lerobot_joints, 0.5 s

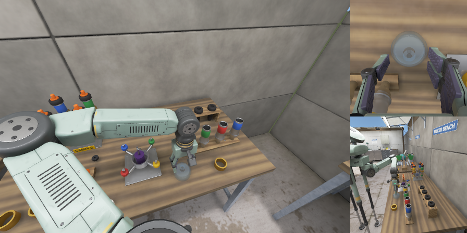R joints -44 106 88 136 77 80 87, 523 -144 76, 0 0 -100, -1 100 0, 66. Torso joints 618. Base. Head -17 40. Camera 237 -24 597, 73 -22 -64, -29 -96 0
{"j1.pos": -43.6, "j2.pos": 106.4, "j3.pos": 87.9, "j4.pos": 136.5, "j5.pos": 77.3, "j6.pos": 79.5, "j7.pos": 87.3, "grip.pos": 55, "t1.pos": 617.9, "forward.pos": 0.0, "left.pos": 0.0, "turn_left.pos": 0.0, "pan.pos": -16.7, "tilt.pos": 40.0}

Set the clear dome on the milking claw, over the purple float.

{"j1.pos": -42.9, "j2.pos": 105.1, "j3.pos": 91.1, "j4.pos": 136.8, "j5.pos": 80.4, "j6.pos": 78.2, "j7.pos": 87.1, "grip.pos": 43, "t1.pos": 617.9, "forward.pos": -0.2, "left.pos": 0.2, "turn_left.pos": 0.0, "pan.pos": -16.7, "tilt.pos": 40.0}
